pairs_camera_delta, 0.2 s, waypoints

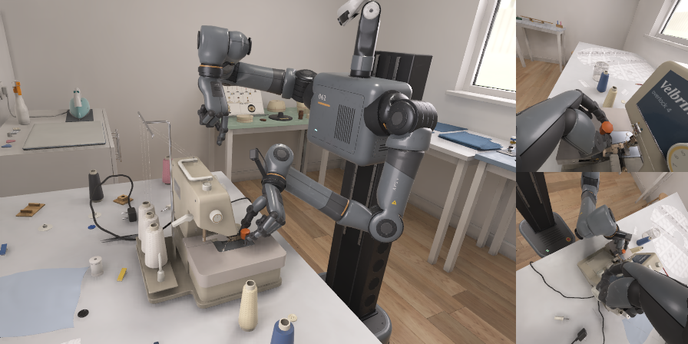R -146 -131 929, -49 61 62, 50 78 -37, 0, tips 35 77 95, 30 110 121, 6 40 65, -13 38 60. L -24 150 807, -68 73 -6, -57 -48 67, 6, tips 17 -31 123, 25 -62 125, 6 -45 64, -14 -43 56. Base. Camera 1312, 6 -92 -38

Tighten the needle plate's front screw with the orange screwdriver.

R: position x=+0 y=+1 z=-1 rotation rx=+0.1 ry=+0.0 rz=+0.0 grip=+1 thumb thumb_x=+0 thumb_y=+0 thumb_z=+0 index index_x=+0 index_y=+0 index_z=+0 middle middle_x=+0 middle_y=+0 middle_z=+1 ring ring_x=+0 ring_y=+0 ring_z=+0 | L: position x=+1 y=+3 z=-1 rotation rx=-0.6 ry=+8.8 rz=+3.6 grip=-6 thumb thumb_x=+2 thumb_y=-11 thumb_z=-3 index index_x=-1 index_y=+10 index_z=-3 middle middle_x=+0 middle_y=+0 middle_z=+0 ring ring_x=+0 ring_y=+0 ring_z=+0 | base forward=+0 left=+0 turn_left=+0.0
